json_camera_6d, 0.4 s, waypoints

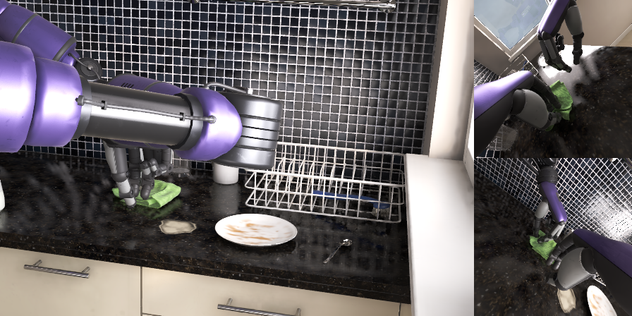R -259 91 1650, 2 90 43, 32 -41 85, 23, tips 26 57 218, 41 106 219, 11 106 219, -17 71 115, -37 69 105. L -301 72 1841, 4 97 23, -89 -7 45, 9, tips 26 -63 218, 42 -98 220, 11 -99 220, -17 -70 116, -38 -68 105. Camera 614, 4 -96 -27
{"right": {"position": [-0.259, 0.091, 1.650], "rotation": [-0.948, -0.120, 0.294, 0.317, -0.414, 0.853], "gripper": 0.023, "thumb": [0.026, 0.057, 0.218], "index": [0.041, 0.106, 0.219], "middle": [0.011, 0.106, 0.219], "ring": [-0.017, 0.071, 0.115], "little": [-0.037, 0.069, 0.105]}, "left": {"position": [-0.301, 0.072, 1.841], "rotation": [-0.452, 0.225, -0.863, -0.891, -0.073, 0.447], "gripper": 0.009, "thumb": [0.026, -0.063, 0.218], "index": [0.042, -0.098, 0.220], "middle": [0.011, -0.099, 0.220], "ring": [-0.017, -0.070, 0.116], "little": [-0.038, -0.068, 0.105]}}

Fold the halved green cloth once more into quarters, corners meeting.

{"right": {"position": [-0.259, 0.090, 1.650], "rotation": [-0.949, -0.123, 0.290, 0.314, -0.411, 0.856], "gripper": 0.023, "thumb": [0.026, 0.057, 0.218], "index": [0.041, 0.107, 0.219], "middle": [0.011, 0.108, 0.219], "ring": [-0.017, 0.071, 0.115], "little": [-0.037, 0.069, 0.105]}, "left": {"position": [-0.303, 0.075, 1.842], "rotation": [-0.452, 0.225, -0.863, -0.891, -0.076, 0.447], "gripper": 0.000, "thumb": [0.026, -0.073, 0.218], "index": [0.042, -0.088, 0.219], "middle": [0.011, -0.091, 0.219], "ring": [-0.017, -0.071, 0.116], "little": [-0.037, -0.068, 0.104]}}
